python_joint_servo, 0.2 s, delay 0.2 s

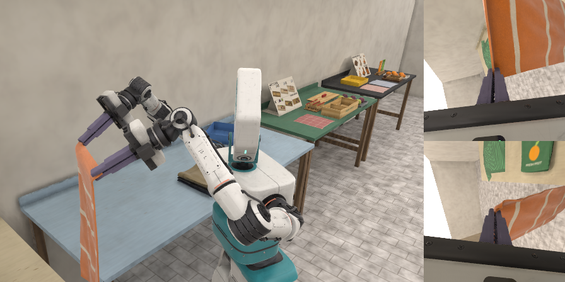R joints 131 39 -81 89 -89 70 -45, 573 -113 1421, 80 38 -46, -50 0 -87, 3. L joints 124 30 -68 88 73 -89 -37, 572 110 1420, 85 -17 -49, -50 0 -86, 3. Torso joints 377. Base. Camera 670 961 1880, -41 -82 -41, -90 43 3
right.servo_j([2.279, 0.685, -1.407, 1.545, -1.560, 1.224, -0.781])
right.gripper.move(0.003)
left.servo_j([2.166, 0.521, -1.194, 1.531, 1.281, -1.548, -0.652])
left.gripper.move(0.003)
torso.move(0.377)
base.move(0.000, 0.000, 0.000)

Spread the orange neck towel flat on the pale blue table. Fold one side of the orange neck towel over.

right.servo_j([2.279, 0.688, -1.407, 1.551, -1.563, 1.225, -0.772])
right.gripper.move(0.000)
left.servo_j([2.166, 0.521, -1.194, 1.532, 1.281, -1.549, -0.653])
left.gripper.move(0.000)
base.move(0.009, -0.001, -0.253)
